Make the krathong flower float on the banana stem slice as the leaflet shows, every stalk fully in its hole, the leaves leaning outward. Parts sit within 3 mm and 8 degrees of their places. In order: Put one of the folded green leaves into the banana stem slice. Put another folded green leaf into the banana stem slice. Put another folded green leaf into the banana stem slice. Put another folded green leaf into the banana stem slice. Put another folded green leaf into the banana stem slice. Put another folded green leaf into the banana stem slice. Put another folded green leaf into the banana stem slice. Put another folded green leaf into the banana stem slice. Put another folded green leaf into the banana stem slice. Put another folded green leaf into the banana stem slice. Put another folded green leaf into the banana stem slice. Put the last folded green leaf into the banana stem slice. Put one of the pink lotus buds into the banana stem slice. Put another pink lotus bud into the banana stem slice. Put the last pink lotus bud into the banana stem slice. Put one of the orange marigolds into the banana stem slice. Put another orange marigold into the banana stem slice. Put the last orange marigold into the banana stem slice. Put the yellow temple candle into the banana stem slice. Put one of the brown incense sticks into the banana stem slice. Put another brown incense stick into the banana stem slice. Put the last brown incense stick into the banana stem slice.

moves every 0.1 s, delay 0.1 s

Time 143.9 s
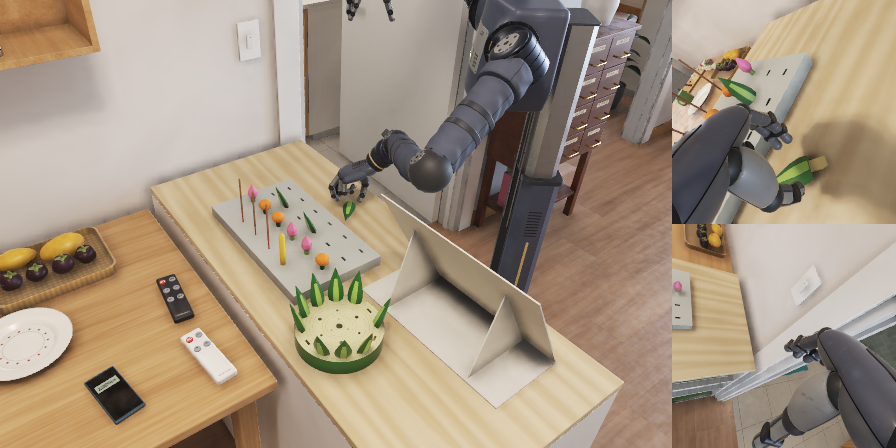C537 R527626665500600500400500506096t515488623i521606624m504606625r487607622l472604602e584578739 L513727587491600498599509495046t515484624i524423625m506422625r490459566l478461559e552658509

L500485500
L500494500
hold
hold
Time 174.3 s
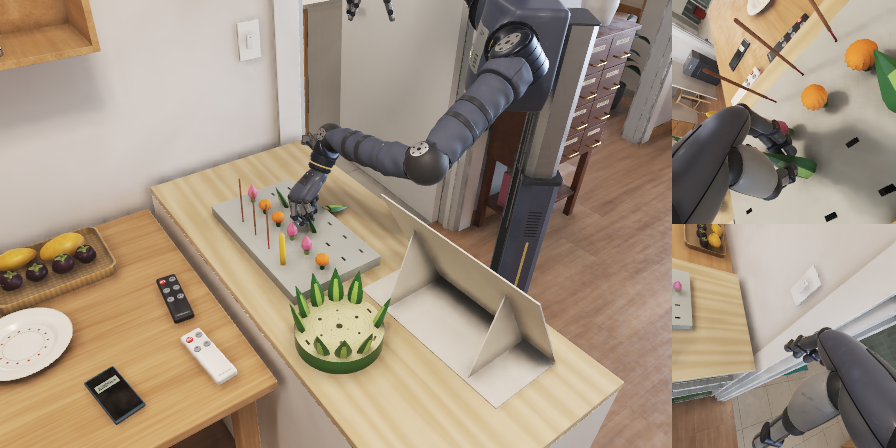C537 R527626665500600500400500506096t515488623i521606624m504606625r487607622l472604602e584578739 L485722549519598492581489558007t516464623i524442625m506441625r490460560l479460554e550655509

Lr500499501
L500500500t499499500i500501500m500501499r500500501
hold
hold
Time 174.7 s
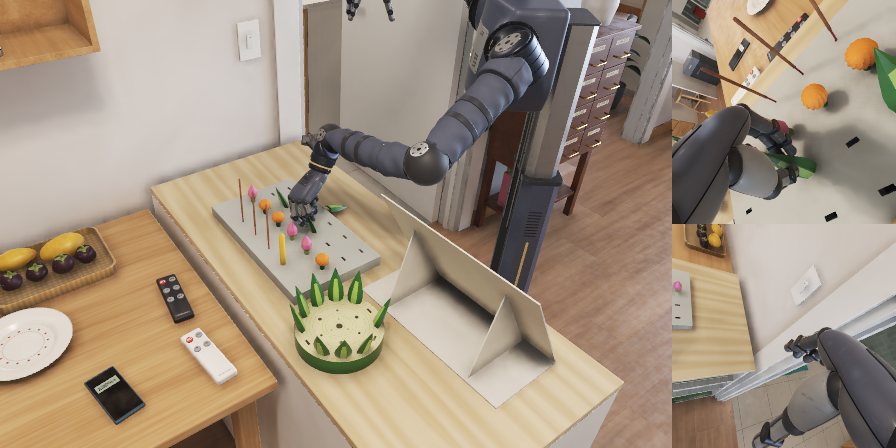C537 R527626665500600500400500506096t515488623i521606624m504606625r487607622l472604602e584578739 L485722549519598492581489558008t516464624i524442625m506441625r490459561l478460555e550655509

L500499501500503501500m500501500
L500498501500506501500
L501497501499506501500
L501496501499505501500
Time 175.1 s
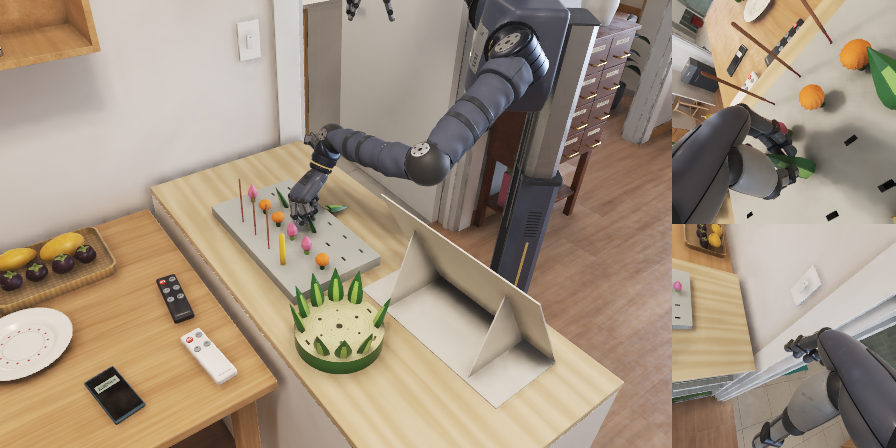C537 R527626665500600500400500506096t515488623i521606624m504606625r487607622l472604602e584577739 L485721549517598490584491553008t515464624i524442625m506441625r490459561l478460555e551654508

L500493500
L500491500
L500490500
L500490500
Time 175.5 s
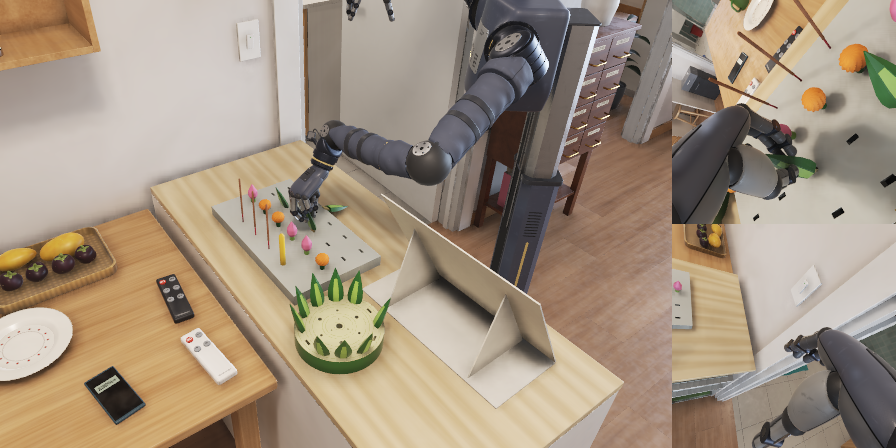C537 R527626665500600500400500506096t515488623i521606624m504606625r487607622l472604602e584578739 L486718549516598489586491551008t515464624i524442625m506441625r490459561l478460555e551653507

L500490500t500498500
L500492500
L500495500i500501500m500501500
Lm500502500
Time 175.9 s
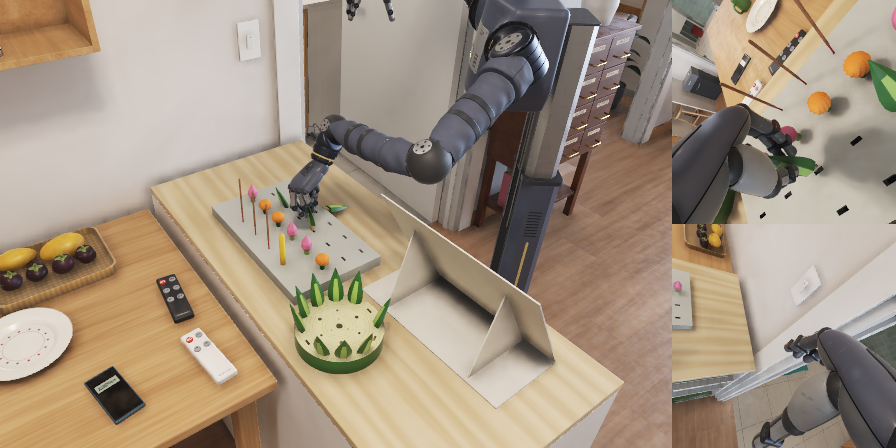C537 R527626665500600500400500506096t515488623i521606624m504606625r487607622l472604602e584578739 L485715549516598489586491551007t516464624i524442625m506441625r490459561l478460555e551652506

hold
Lt500498499i500502500
hold
Lt501497499
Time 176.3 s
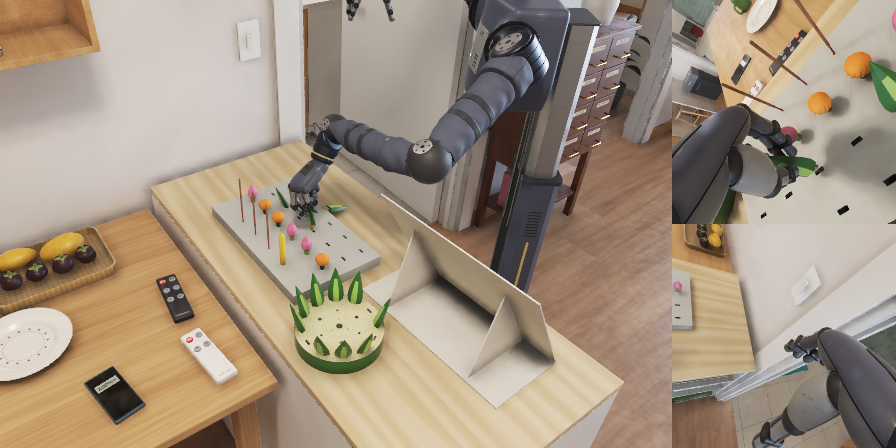C537 R527626665500600500400500506096t515488623i521606624m504606625r487607622l472604602e584578739 L485715549516598489586491551007t516464624i524443625m506442625r490459561l478460555e551652506

hold
hold
L501500500
hold
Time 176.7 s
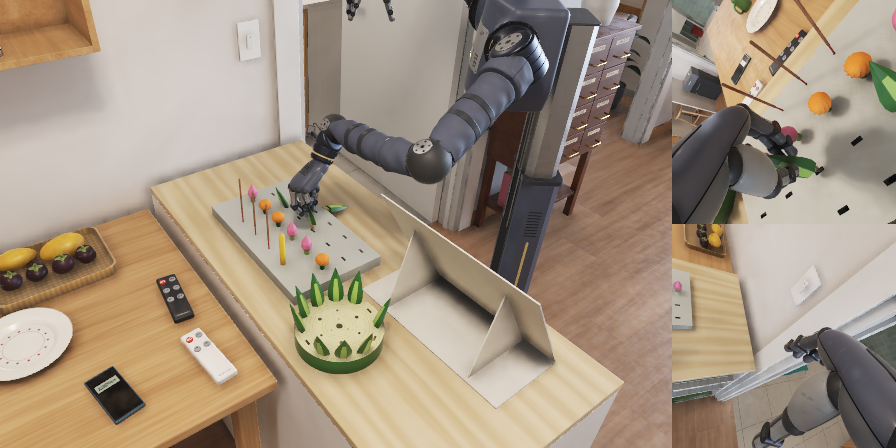C537 R527626665500600500400500506096t515488623i521606624m504606625r487607622l472604602e584578739 L486715549516598489586491551006t516464624i524443625m506442625r490459561l478460555e551652506

hold
hold
L500492500
L500484499
L503477493500498500500
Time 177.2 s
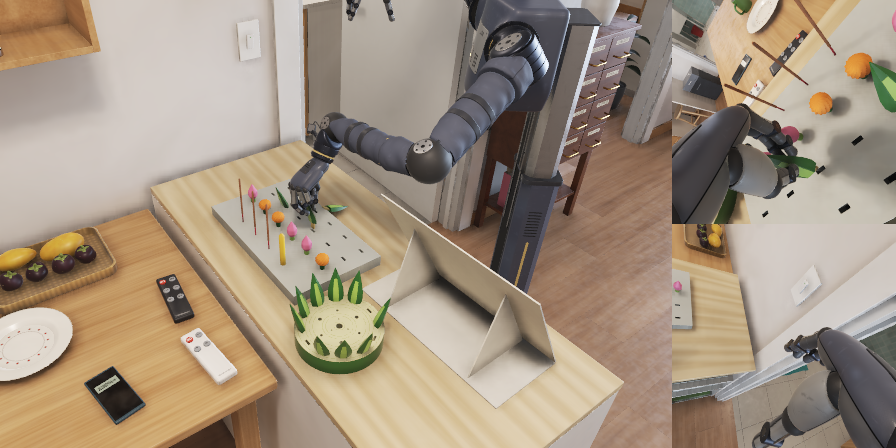C537 R527626665500600500400500506096t515488623i521606624m504606625r487607622l472604602e584577739 L486711549516598489586491551006t516464624i524443625m506442625r490459561l478460555e551651505

L506476485501495500500
L511477474501489500500e509485484
L515480464500482499500
L517484459500476499500
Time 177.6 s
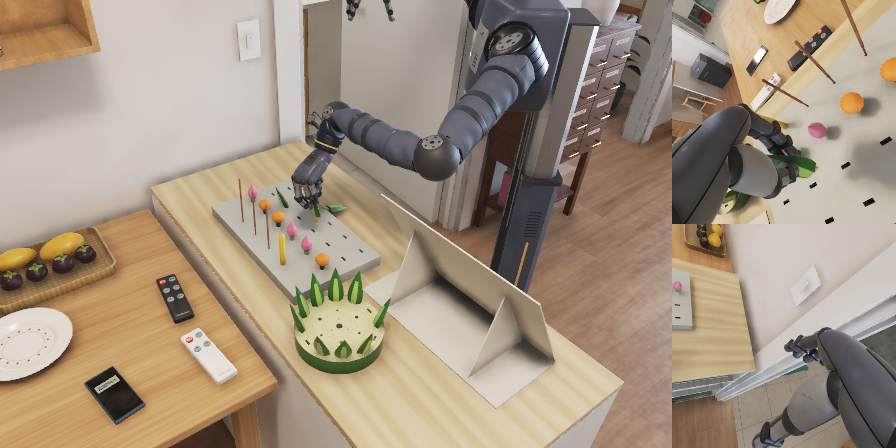C537 R527626665500600500400500506096t515488623i521606624m504606625r487607622l472604602e584577739 L490702539518598493576491564006t516464624i524443625m507442625r490459561l478460555e555645499

L517489458501474499500
L517491458501473500500
L517492457500472500500
L518493457500472499500
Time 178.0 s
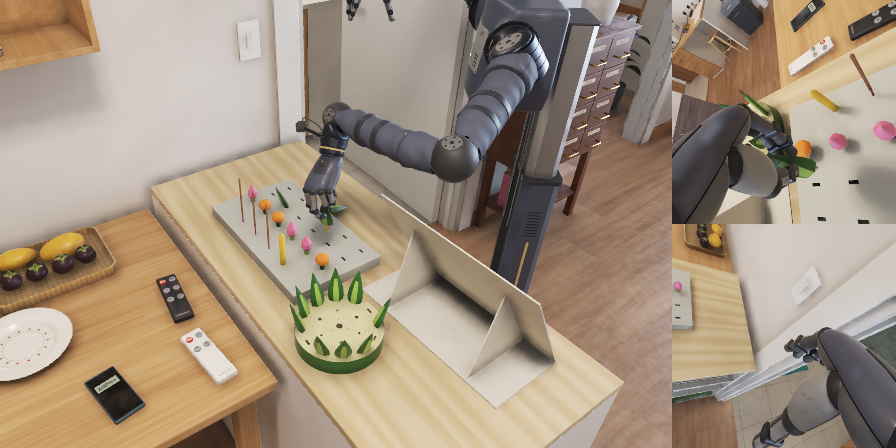C537 R527626665500600500400500506096t515488623i521606624m504606625r487607622l472604602e584578739 L498697521519598502545490589006t516464624i524443625m507442625r490459561l478460555e563642492

L518493457501472499500
L518493457500472500500e516487487
L518493458500473500500
L518492458500473500500
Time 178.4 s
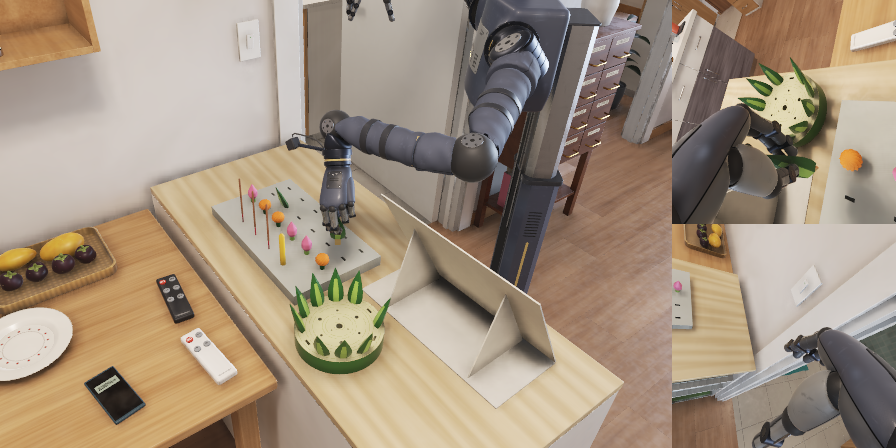C537 R527626665500600500400500506096t515488623i521606624m504606625r487607622l472604602e584578739 L505694503516598510506489599006t516464624i524443625m507442625r490459561l478460555e570637486

L518492458500473500500
L518493457500472500500
L519493457501472500500
L519493458500473500500
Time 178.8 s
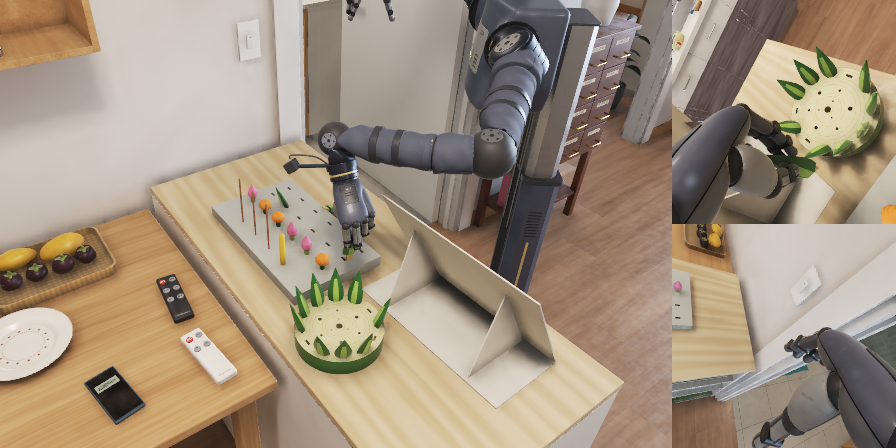C537 R527626665500600500400500506096t515488623i521606624m504606625r487607622l472604602e584578739 L513691485511598517465488593006t516464624i524443625m507442625r490459561l478460555e577633482

L519492458500473500500
L518493458500473501500
L519495458500473501500
L520500455500475500500
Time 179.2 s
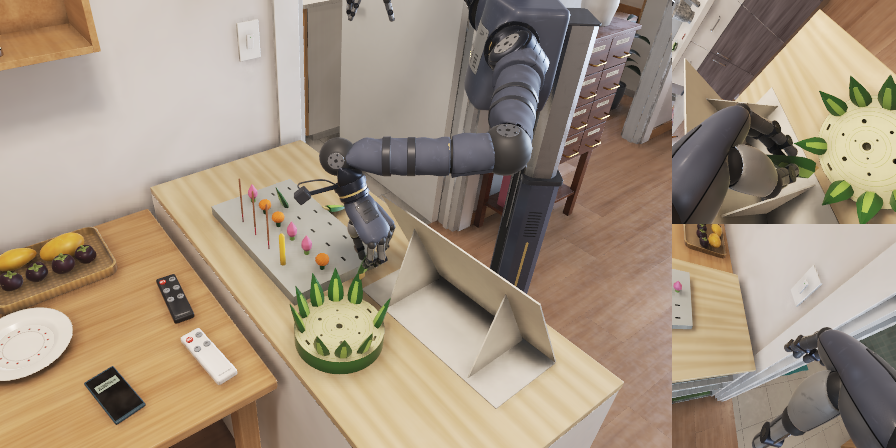C537 R527626665500600500400500506096t515488623i521606624m504606625r487607622l472604602e584578739 L521689467502598519431487572006t516464624i524443625m507442625r490459561l478460555e582629480

L520507455499478500500
L515523466499486500500
L508536482500494500500
L503540494
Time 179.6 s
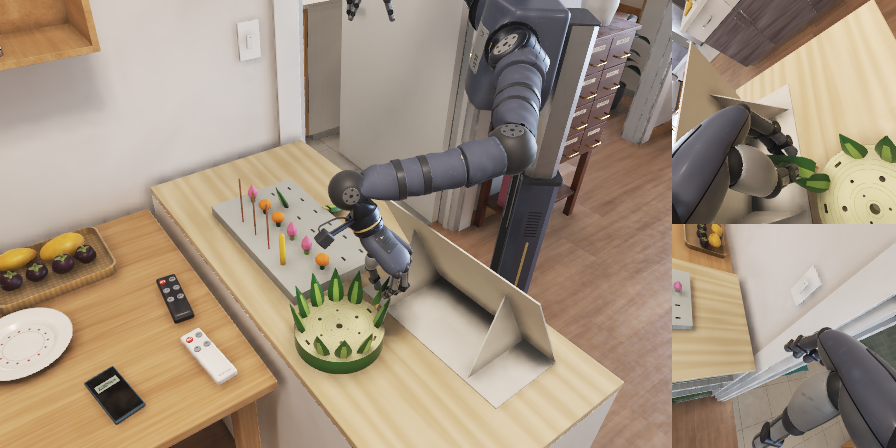C537 R527626665500600500400500506096t515488623i521606624m504606625r487607622l472604602e584578739 L527697452498598520417487554006t516464624i524443625m507442625r490459561l478460555e582631481

L500536499
L500529500e494508504
L500521501
L500511500
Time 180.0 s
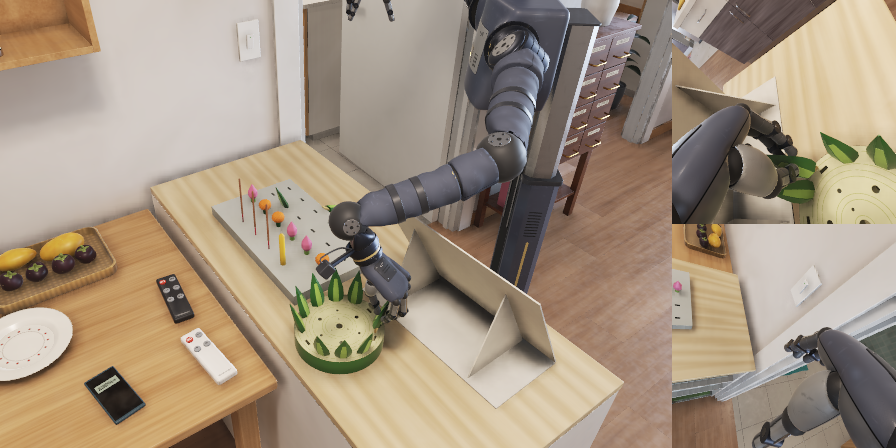C537 R527626665500600500400500506096t515488623i521606624m504606625r487607622l472604602e584577739 L527710452498598520417487554006t516464624i524443625m507442625r490459561l478460555e579635482

hold
hold
hold
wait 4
L498502500
